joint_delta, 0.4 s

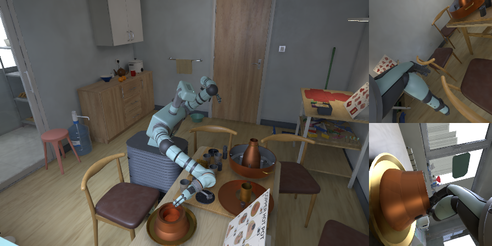R joints 115 83 -119 60 109 -137 141, 497 -684 828, -62 -35 -71, -10 -86 51, 2, tips 7 37 101, 18 48 105, 6 55 106. L joints 152 25 78 126 23 139 3, 349 446 975, 0 1 -100, -100 9 0, 81, tips 13 10 103, 18 -89 104, 3 -90 105. Torso joints 56. Base. Camera 876 -1447 1658, -36 83 -42, 92 39 -1

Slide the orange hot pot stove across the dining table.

R500499500499503499500505t500497500i500503500m500503500 B500500500
